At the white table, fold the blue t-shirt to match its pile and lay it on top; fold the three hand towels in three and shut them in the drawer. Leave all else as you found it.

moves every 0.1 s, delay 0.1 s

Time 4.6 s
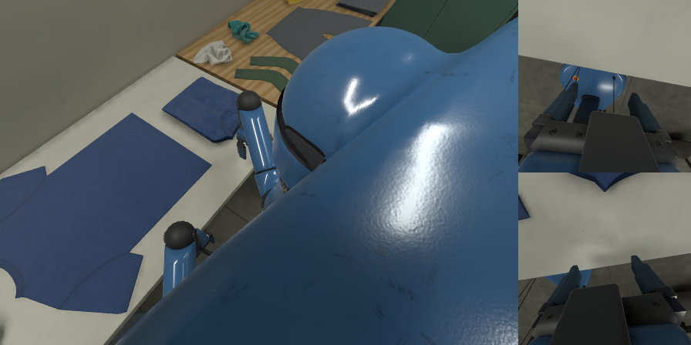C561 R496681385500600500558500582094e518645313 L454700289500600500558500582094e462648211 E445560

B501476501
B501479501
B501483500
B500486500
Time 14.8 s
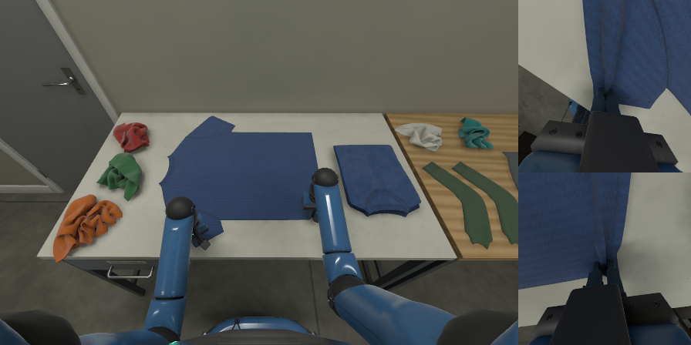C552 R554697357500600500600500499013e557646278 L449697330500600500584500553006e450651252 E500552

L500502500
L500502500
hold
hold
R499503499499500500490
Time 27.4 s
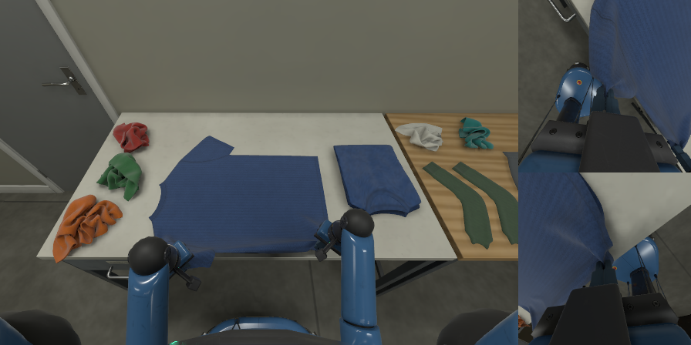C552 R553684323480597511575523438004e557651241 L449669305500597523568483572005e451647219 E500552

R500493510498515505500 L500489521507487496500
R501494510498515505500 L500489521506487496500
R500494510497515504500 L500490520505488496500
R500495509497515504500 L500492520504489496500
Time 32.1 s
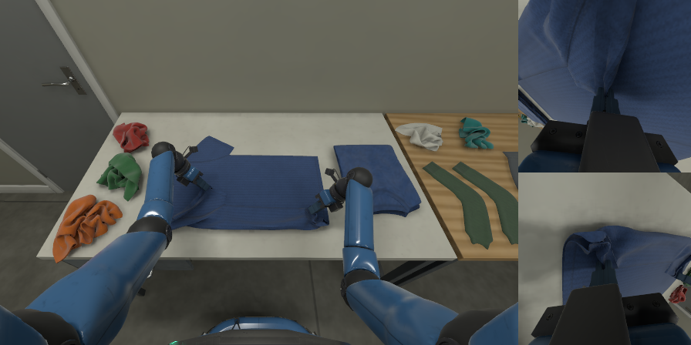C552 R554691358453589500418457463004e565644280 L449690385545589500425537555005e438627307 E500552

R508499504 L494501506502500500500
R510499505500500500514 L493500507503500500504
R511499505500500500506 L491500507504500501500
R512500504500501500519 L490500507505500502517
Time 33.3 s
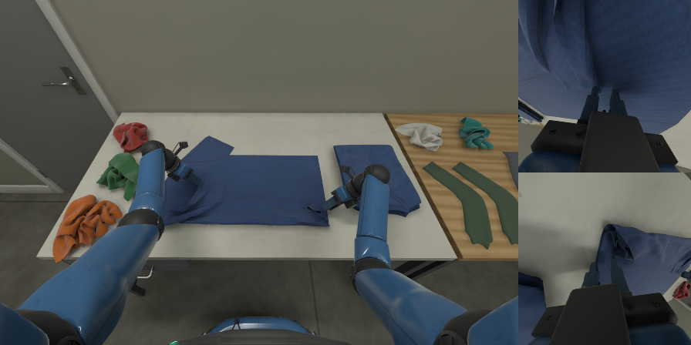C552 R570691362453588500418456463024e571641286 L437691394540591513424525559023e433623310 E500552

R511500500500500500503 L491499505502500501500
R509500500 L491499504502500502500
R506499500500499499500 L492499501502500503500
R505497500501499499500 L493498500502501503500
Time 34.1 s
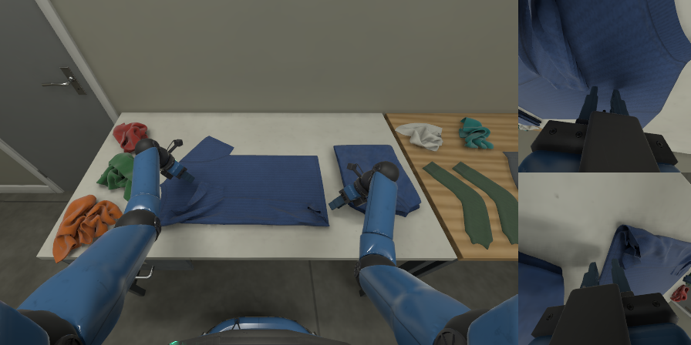C552 R576688363456590502419461456027e573640287 L430688395534593518426515565026e432624308 E500552

R503487500507491495500 L494488497504508505500
R503486501507490495500 L494487496504508505500
R502487501507491495500 L494487495503508505500
R501489500506492496500 L496489496503508504500
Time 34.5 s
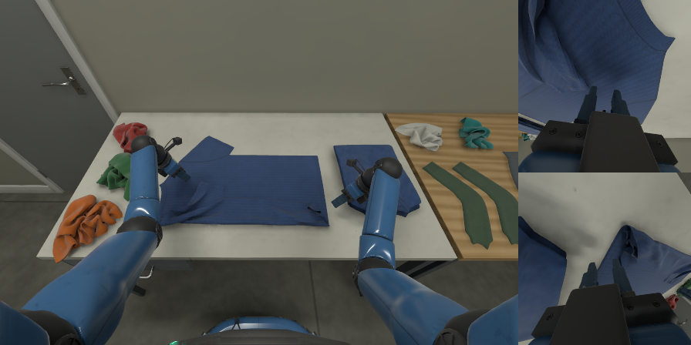C552 R577683363463593506424473441030e572641286 L427682393529594519434505575029e433627305 E500552

R501491500504494497500 L497491497502506503500
R501493500503496498500 L498494497501504503500
R500497500502498499500
hold
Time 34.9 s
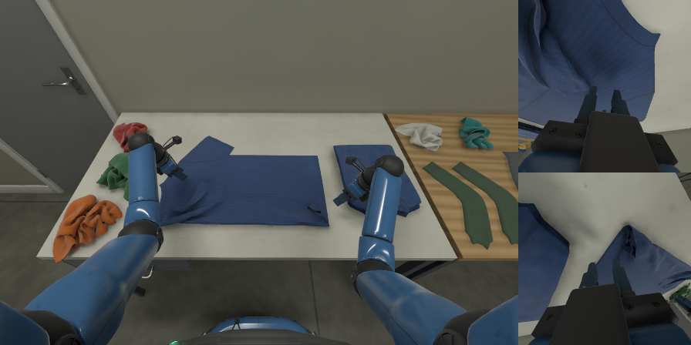C552 R577680363465593508427479435030e571641285 L426680392526595520439501579029e433628304 E500552

L500499500
R500499500
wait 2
R497500501499501498503 L504500499499498501504
R492500501497503495510 L508500498497494502510
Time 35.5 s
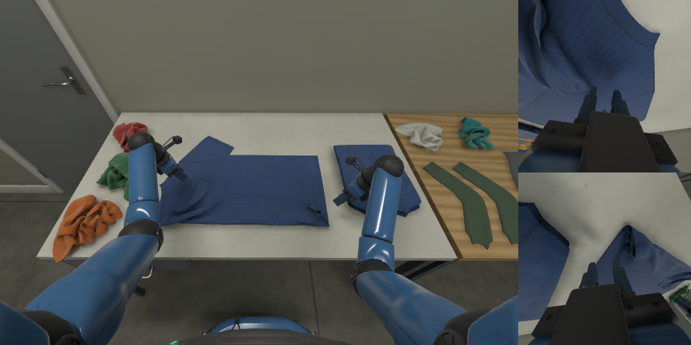C552 R577680363466594508427479435030e571641285 L427680392526595519438501579029e434628304 E500552

R487501501495506493500 L511501497496491503500
R483502502495507492512 L514502497495489503516
R482502502495507492500 L515503497494488504500
R482502502495507492506 L516503497493488505506
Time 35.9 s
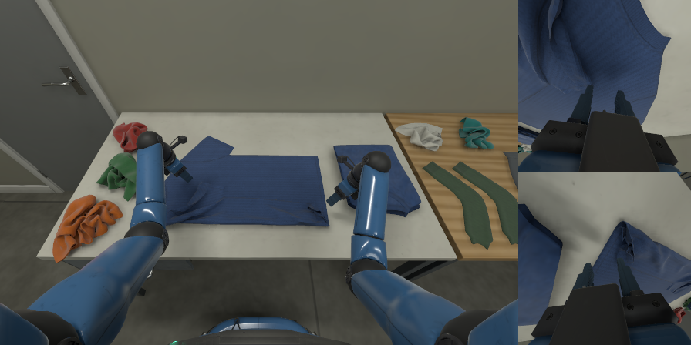C552 R571680364476597504420483443045e566641286 L432680391519597516427503569045e438629304 E500552

R482502501496506492500 L515504497494489505500
R482503501497506492506 L514504497494489505506
R482504501498506492500 L514505497494489505500
R482505501499505492505 L514506497494489505503
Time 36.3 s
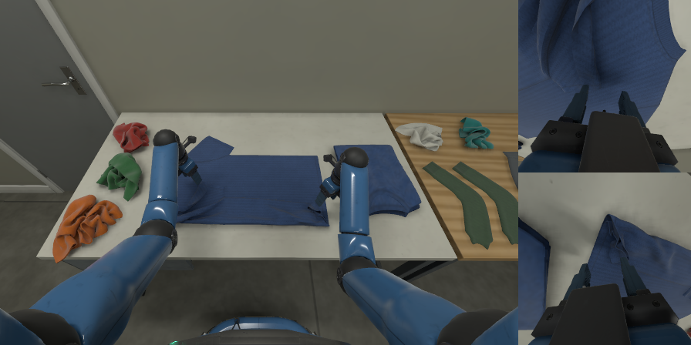C552 R563682365489599500413490452057e561641287 L438682390509599509416503555058e443628306 E500552

R484508501499504493500 L512509497494490505500
R486511501500503495500 L510510498495492504500
R489509500500502496500 L508509499497495503500
R493507499500502497500 L505506499498496502500
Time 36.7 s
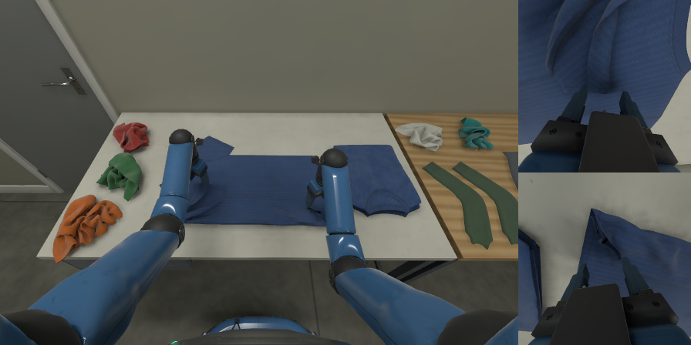C552 R556686365499600500410499457062e557642287 L444686389502600502409501542061e447626308 E500552

R496503500 L503503499
hold
hold
hold
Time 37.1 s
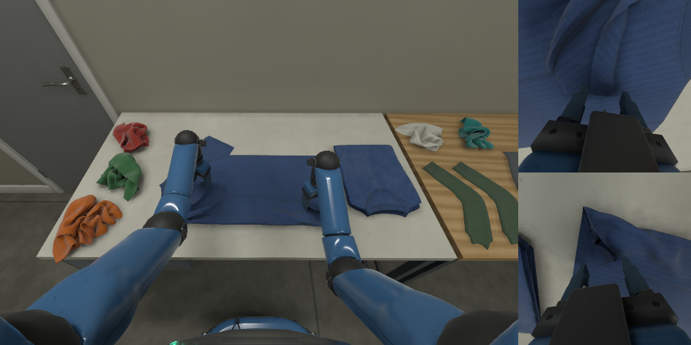C552 R555687365501600500409500459062e557642287 L445688389500600500408500540061e448626309 E500552

R500503499 L500503500
R500506499 L500506500
R500510498 L501508500500500501500
R500512498500500500497 L501510499
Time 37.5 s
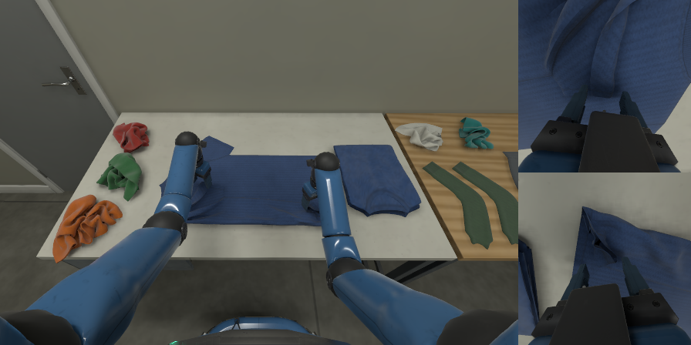C552 R555690365500600500409500459062e557642286 L445690389500600500408500540061e448626309 E500552

R500512498 L501511499
R500510498 L501510499
R500508498 L501507500
R500505499501499501500 L501504500
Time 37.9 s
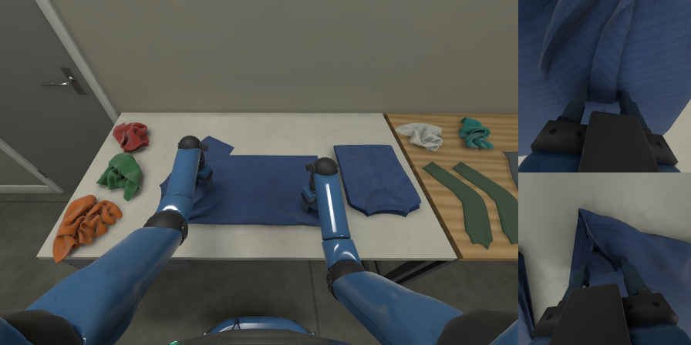C552 R555694364500600500409500459059e557643285 L445694389500600500408500540061e448625309 E500552

L500501500
R501500500500500500500
hold
hold
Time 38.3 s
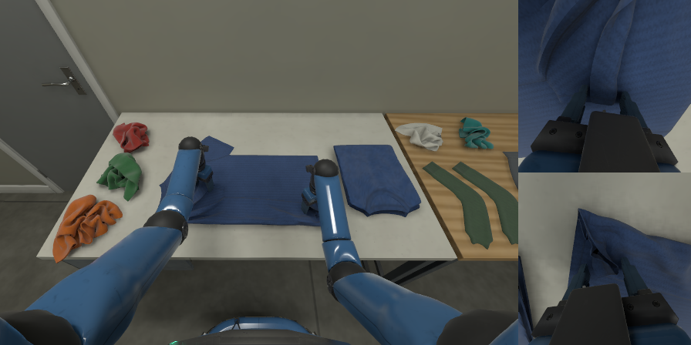C552 R555695364500600500409500458059e557643284 L445695389500600500408500540061e448625309 E500552

hold
R499499500500500500492 L501500499500500500491
R499499500500500500483 L501500499500500500483
R499499499 L502500499
R499499499500500500475 L502500499500500500482
R498500499
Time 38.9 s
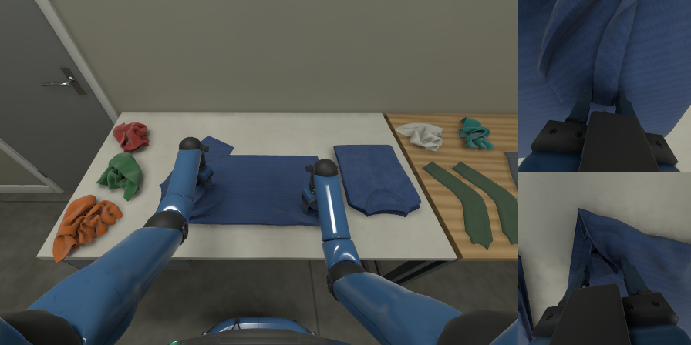C552 R555695364500600500409500458048e557643284 L446695389500600500408500540037e448626309 E500552

R498500499500500500490 L501500499500500500490
R499500499500500500490 L502500499500500500490
R499500499500500500490 L502500499500500500490
R499500499500500500490 L501499499500500500490
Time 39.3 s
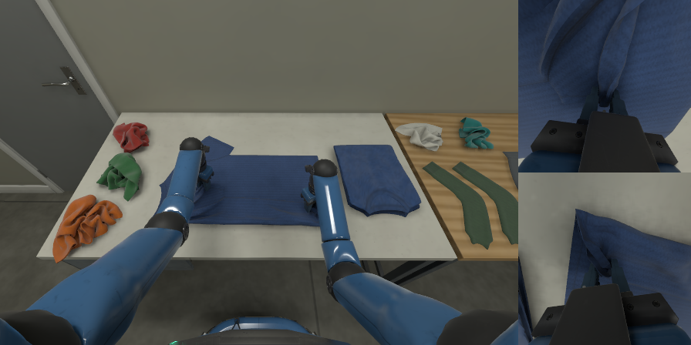C552 R554695364500600500409500458021e557643284 L447695388500600500408500540024e449626309 E500552

R499499499500500500490 L501499499500500500490
R499499499500500500493 L502500499
R499500499500500500494 L502500499
R499500499 L501500499500500500493
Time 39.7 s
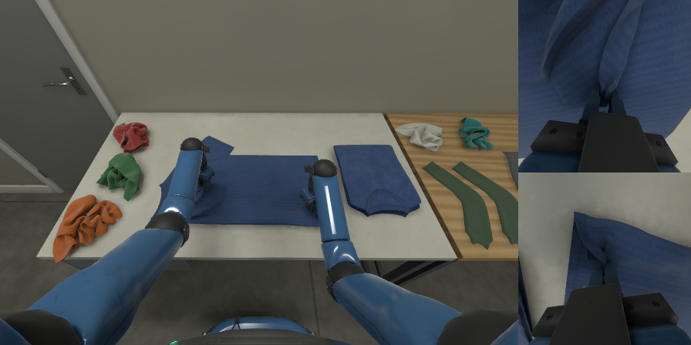C552 R554695363500600500409500458006e556643284 L447695388500600500408500540015e449626308 E500552

R499500499 L501499499500500500493
hold
R499500500 L501500500
hold
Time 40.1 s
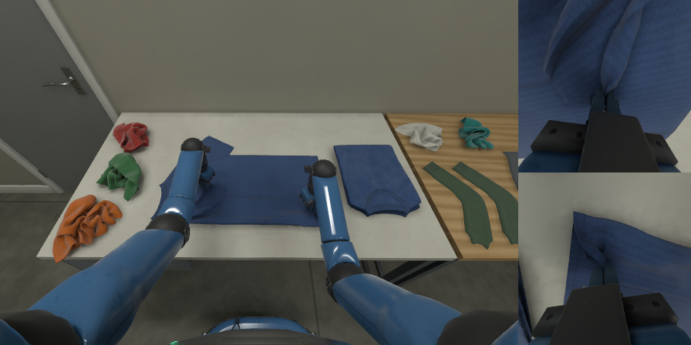C552 R553695363500600500409500458006e556643284 L447695388500600500408500540007e449627308 E500552

R500500500
hold
hold
R500497498500499501500 L500493497500501500500
R500493495500498502500 L501486494500502500500
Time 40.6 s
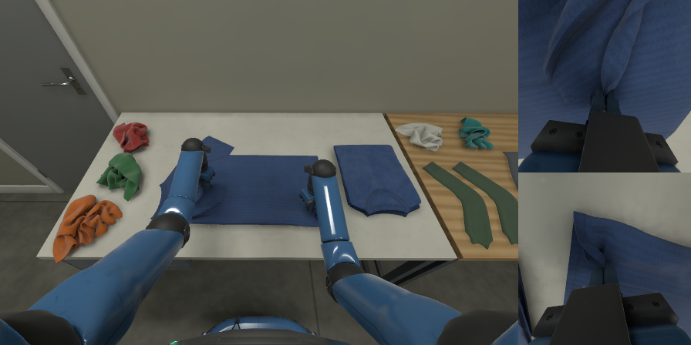C552 R553694363499600500409500458006e556643283 L448694387500600500409500541007e449627307 E500552

R501490493500497503500 L502480489501503500500
R501488491500495503500 L503476485502505500500
R501488490501493503500 L503475482503507500500
R501489490501492503500 L502476481503508500500
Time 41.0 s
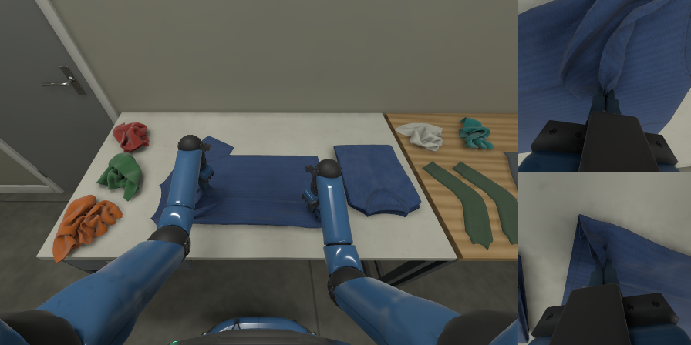C552 R553690359495600501413496451006e557644280 L449684381500600504412498547007e450633300 E500552

R501490489502491503500 L501478479504511500500
R500491489504489503500 L502480477505513501500
R500492488504487502500 L502481475506514501500
R500491489505486502500 L502481475506516502500
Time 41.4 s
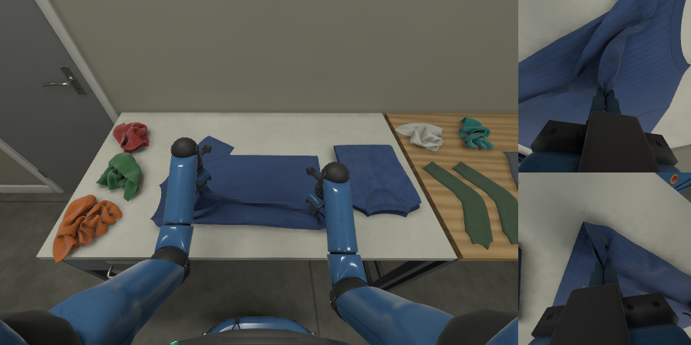C552 R554686354491599504423495437006e558647274 L450675372500599512422493562007e450640288 E500552

R500492489505485503500 L501483474506516502500
R500494488505485502500 L501486474506516503500
R499495488504485501500 L500488474505516503500
R499495489504486501500 L500489475505515503500
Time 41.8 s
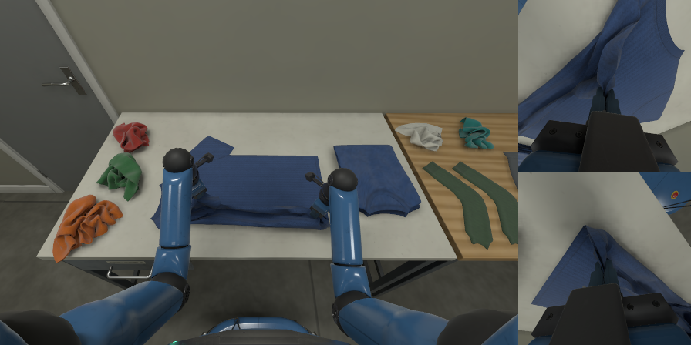C552 R553683350486599509439499421006e559648268 L450668360500598521440483578007e450646276 E500552

R500494489504486500500 L500490475505514504500
R500495488504485500500 L500491475504514505500
R500495488504485500500 L500491475504514505500
R500496488504485499500 L500492475505514505500
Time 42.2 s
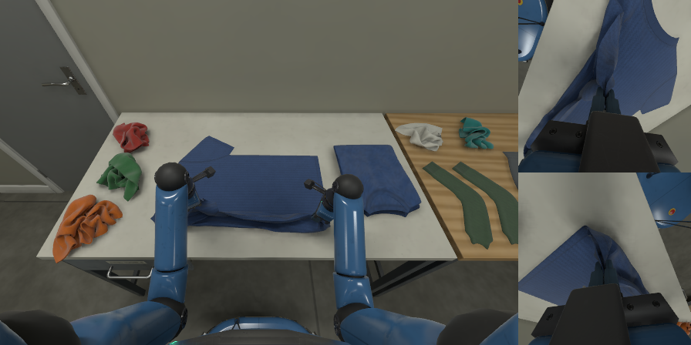C552 R553680344483598512458504409006e559650262 L450664349499596529460473588007e450649264 E500552

R500496488504485499500 L500494475504515504500
R500497487504485499500 L500495474503515504500
R499499487503485498500 L500497473502514504500
R499500486502485498500 L500499473501514504500
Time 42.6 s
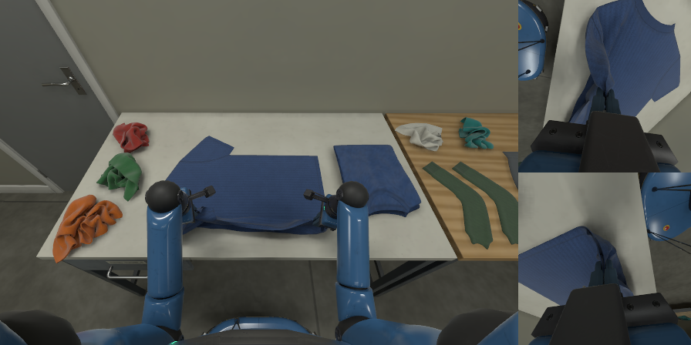C552 R553679339483598514481510402006e558650256 L450661338500594534482466592007e450651251 E500552

R500501486502485498500 L500501472499515504500
R500502486503485498500 L500502472499515504500
R500503486503485498500 L500503471498514504500
R500504485502486498500 L499504471498514505500
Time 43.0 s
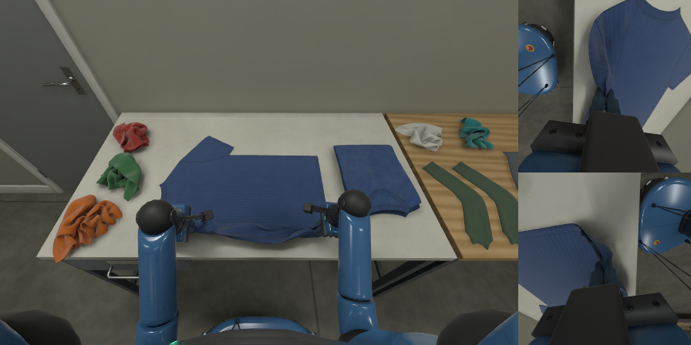C552 R553680333482597514504515401006e558651250 L450662325502594533505467594007e450651239 E500552

R500504486502487498500 L499504473498513505500
R500504488502488498500 L500504477498511505500
R500503491502491498500 L500504483498509504500
R500502494501494499500 L499503488498506503500
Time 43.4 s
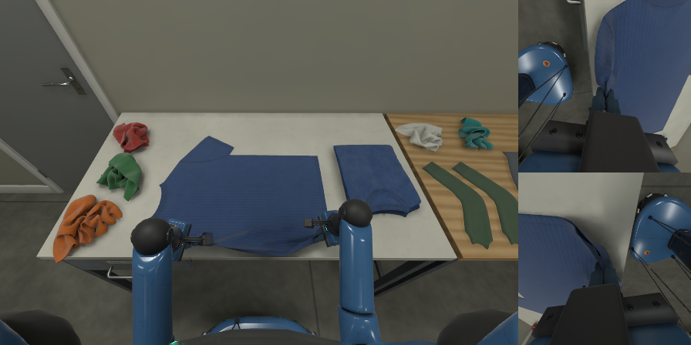C552 R553682328483598514522518404006e558651244 L450664315500595530524471593007e450649229 E500552

R500502497500497500500 L499502494
L500501498499501500500
hold
R500499500
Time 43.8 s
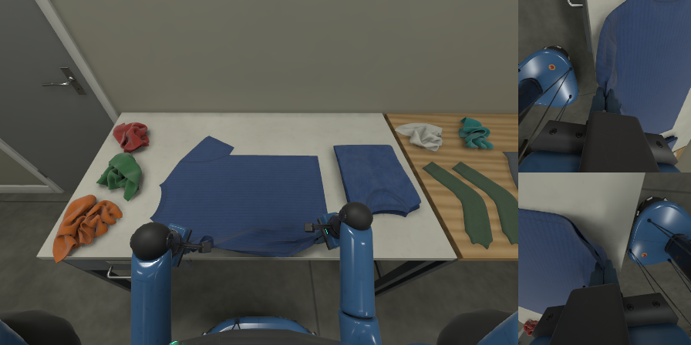C552 R553682327483598514524518405006e557651243 L450665313500596529527472592007e450649228 E500552

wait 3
R500500500
hold
R500500501 L500499502501499500500
R500498503500503501500 L501497507501497498500
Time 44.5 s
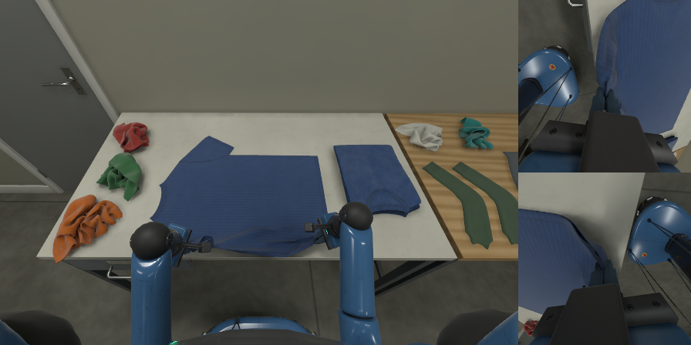C552 R553682327483598513524518405006e558651244 L450665314500596529526472592007e450649228 E500552

R500497506499506502500 L501495514502495496500
R501496510499508503500 L500493520503492495500
R501496512498510504500 L500494524502490495500
R501496512498511504500 L501495525502489494500
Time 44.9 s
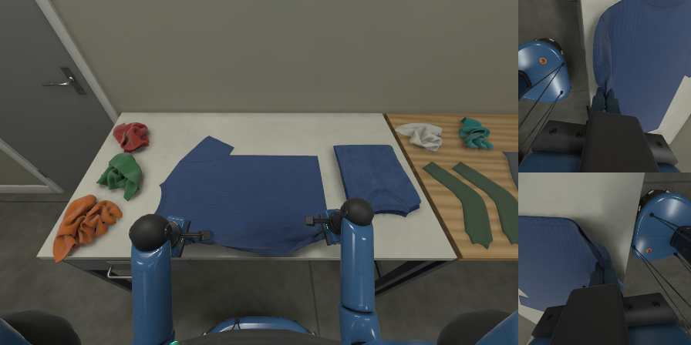C552 R554681331480597514512517402006e558651248 L450662322503595532513468594007e450650236 E500552

R501497511498512503500 L501496525502489494500
R500497511498512503500 L500497524501489495500
R500498510497511504500 L500498523500489495500
R501499510497512504500 L501499523500488495500
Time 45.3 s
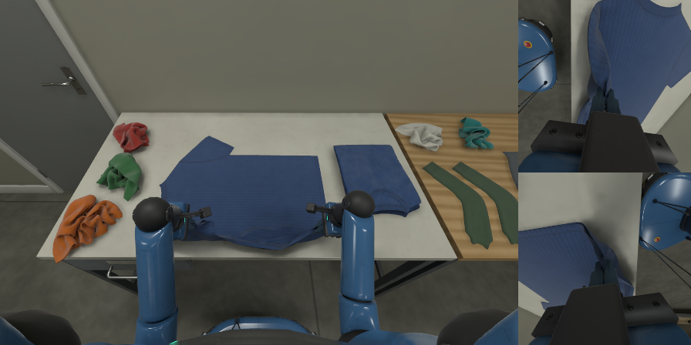C552 R554680336477596514493513401006e559651253 L450661333505594534494466594007e450651247 E500552

R501500510497512503500 L501500523499488496500
R500500509496512503500 L500501522498489496500
R500501509496513503500 L500503522497489496500
R500503508495513503500 L500506521496488495500
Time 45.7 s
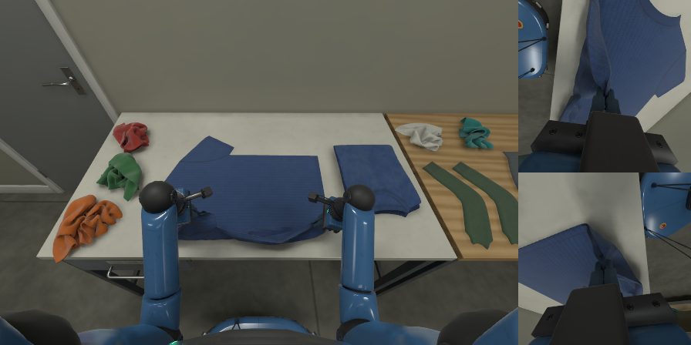C552 R554680340475596513474506404006e559650257 L450662343505595532476470592007e450650257 E500552

R500503508495513502500 L500509520495488494500
R500504507495514502500 L499512520494488494500
R500505507495514503500 L500514520493489494500
R500506507495514503500 L501514519493489493500
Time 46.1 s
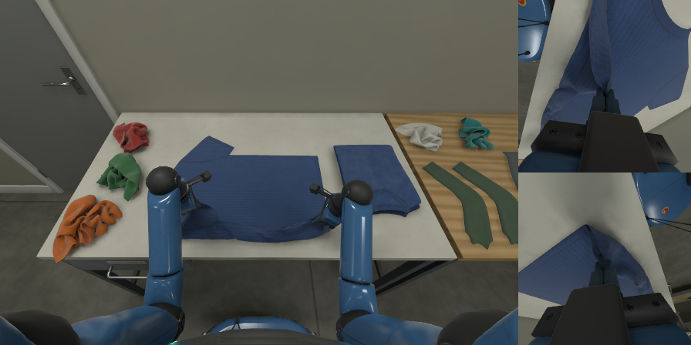C552 R554682343474596511454498411006e560650261 L450667352509597524457482588007e449648267 E500552

R500506507494514502500 L500514519493489494500
R500505507494513502500 L500513518493489495500
R500505507495513502500 L500513518493489495500
R500505506495514502500 L500513518493488495500
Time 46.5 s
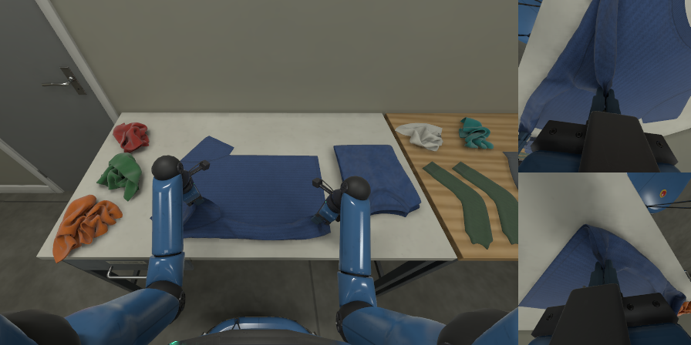C552 R554685346472596508437488423006e560649265 L451674360514598515441496581007e448645277 E500552

R500505506495514501500 L500513518494488496500
R500505507495514501500 L500514518493489497500
R500506507494513502500 L501515517493490497500
R501506507494512502500 L501515517494490497500
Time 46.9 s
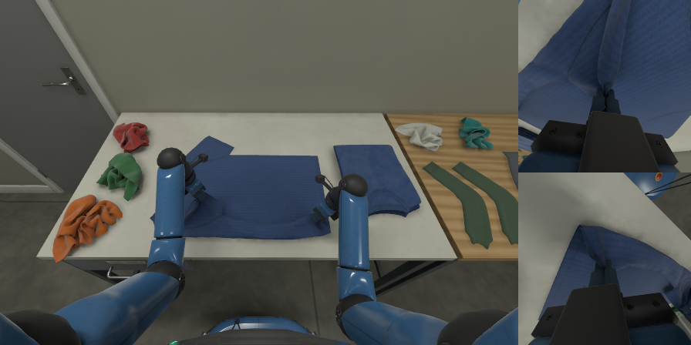C552 R554687349472596506423481439006e561648269 L451680368518598507429508569007e447641287 E500552

R501505507494512501500 L500515517494490497500
R500506506495511501500 L500514517495490497500
R499506506495510501500 L500514517496491497500
R500505506496508501500 L500513515496493498500
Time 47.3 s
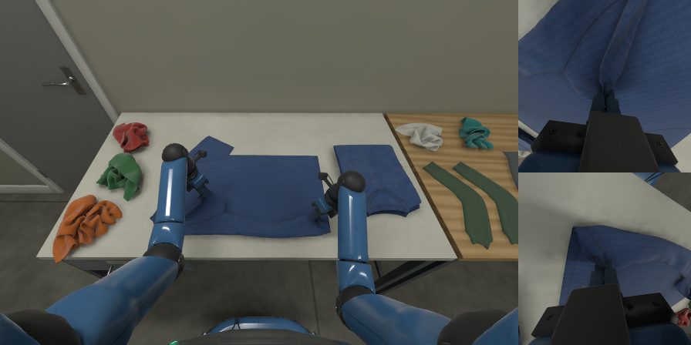C552 R554690352471596502414475455006e561647273 L451687376522598501420517557007e445636295 E500552

R500504506497506501500 L500510513497494499500
R500503504497505501500 L500507509499496499500
R500501502 L500504506500498499500
R500500501
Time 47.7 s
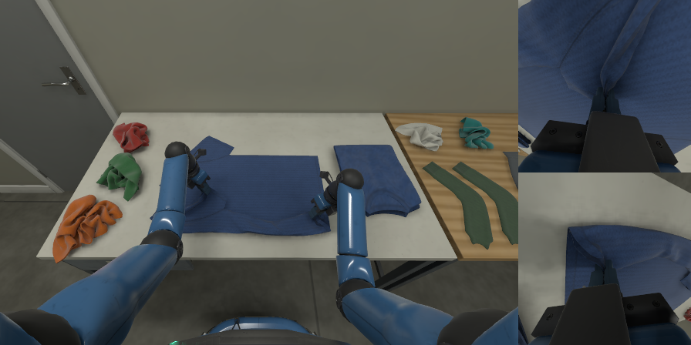C552 R554691354469595500412472463006e561646275 L451691380524597500417521551007e445633300 E500552

R500500500 L500500500500499500500
R500500499500500500500
hold
hold
hold
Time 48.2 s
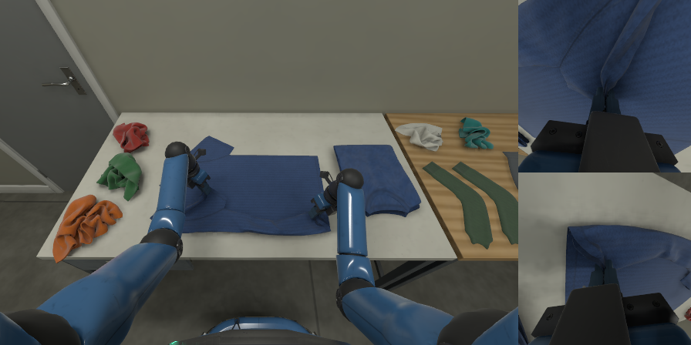C552 R554692354469595500412472463006e562646276 L451691380524597500416521551007e445633301 E500552

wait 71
R501500501
R503500501 L499500501
R504500501 L499500502
R505500502 L499500502
R505500502 L499501502
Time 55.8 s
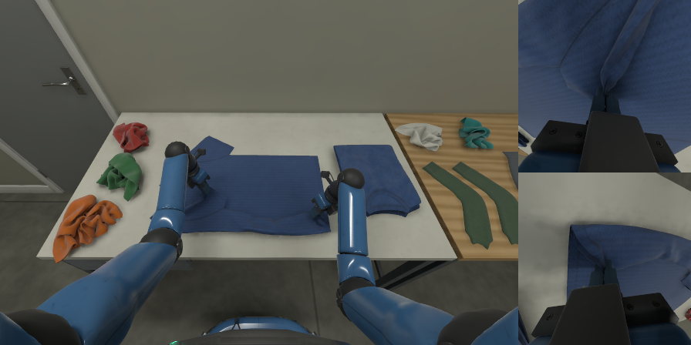C552 R555692355469595500412472463006e562646276 L451691381524597500416521551007e445632301 E500552

R505500502 L499501502
R503500501
R502500501 L500500501
hold
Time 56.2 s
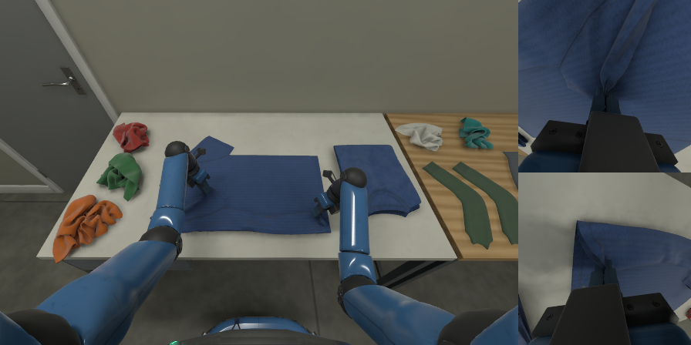C552 R557692355469595500412472463006e563646277 L450691381524597500416521551007e444631302 E500552

hold
R500500499
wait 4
R500499500500500500508 L499499499500500500507
R500499500500500500522 L498499499500500500521
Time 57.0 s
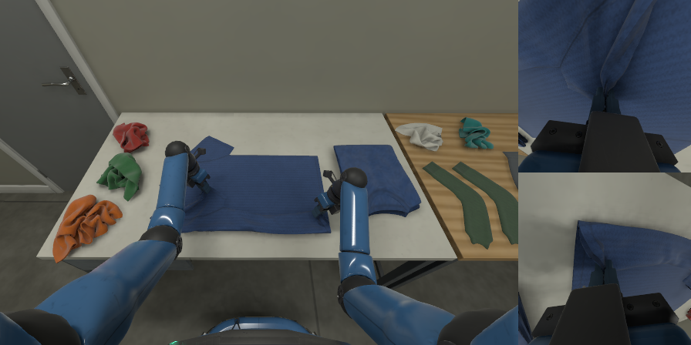C552 R557692355469595500412472463006e563646277 L450691381524597500416521551007e444631302 E500552

R501498500 L498498499
R503497500500500500521 L499497499500500500519
R505495500 L497495500
R506492500501499500500 L494492502501501500500
